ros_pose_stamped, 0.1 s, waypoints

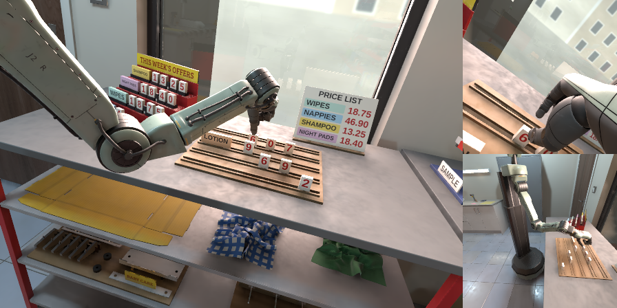R 764 102 936, 26 22 -94, 72 60 34, 11, tips 19 35 149, 21 78 150, 8 52 90, -13 49 79. Base. Camera 173 -541 1269, 55 70 -46, 82 -56 14
pose: {position: {x: 0.7639, y: 0.1019, z: 0.9363}, orientation: {x: 0.418, y: 0.892, z: 0.156, w: 0.072}}
gripper: {position: 0.0112}
thumb: {thumb_x: 0.0192, thumb_y: 0.0347, thumb_z: 0.1491}
index: {index_x: 0.0208, index_y: 0.0778, index_z: 0.1503}
middle: {middle_x: 0.0083, middle_y: 0.0522, middle_z: 0.0896}
ring: {ring_x: -0.0133, ring_y: 0.0485, ring_z: 0.0795}
base: {forward: 0.0000, left: 0.0000, turn_left: 0.000}

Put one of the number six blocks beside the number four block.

pose: {position: {x: 0.7631, y: 0.1031, z: 0.9203}, orientation: {x: 0.418, y: 0.892, z: 0.156, w: 0.072}}
gripper: {position: 0.0104}
thumb: {thumb_x: 0.0194, thumb_y: 0.0354, thumb_z: 0.1491}
index: {index_x: 0.0206, index_y: 0.0771, index_z: 0.1501}
middle: {middle_x: 0.0083, middle_y: 0.0523, middle_z: 0.0898}
ring: {ring_x: -0.0133, ring_y: 0.0485, ring_z: 0.0796}
